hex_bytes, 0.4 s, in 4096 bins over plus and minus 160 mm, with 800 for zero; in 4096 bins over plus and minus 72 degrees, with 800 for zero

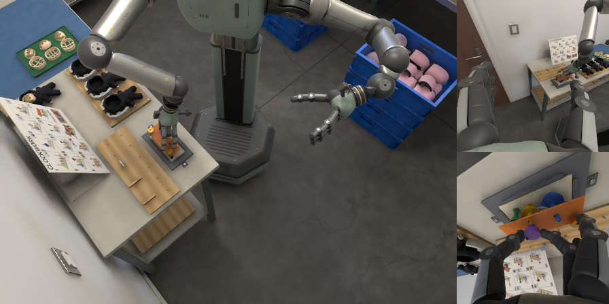R -291 1277 691, -34 92 -20, 39 -5 -92, 22, tips 0 -21 145, 23 77 145, 0 18 146, -23 79 145. L 215 904 533, -92 25 -30, -28 10 95, 126, tips 0 76 145, 23 -74 147, 0 -74 147, -23 -74 147. Base. Camera 2175, -1 91 42, 100 1 0

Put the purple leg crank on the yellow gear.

8247F284B8048137F0F198007DD81280080080080083781B800800800800800800800800800000800800800800800800800800800800800800800800800
